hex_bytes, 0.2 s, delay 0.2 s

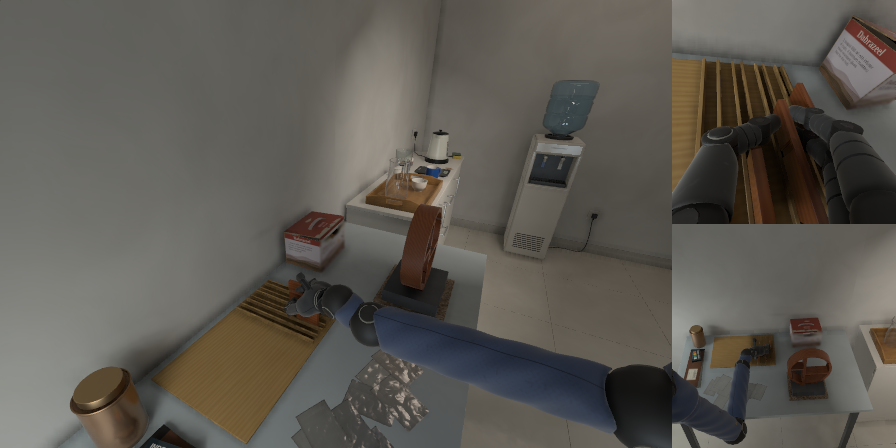R -111 609 716, -45 55 70, 71 -25 65, 7, tips 0 -15 176, 15 14 178, -15 14 178. Base. Camera 657, 0 45 89, 100 0 0

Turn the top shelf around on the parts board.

8BD7F8760800800800FFF800800800800800800800800800800800800
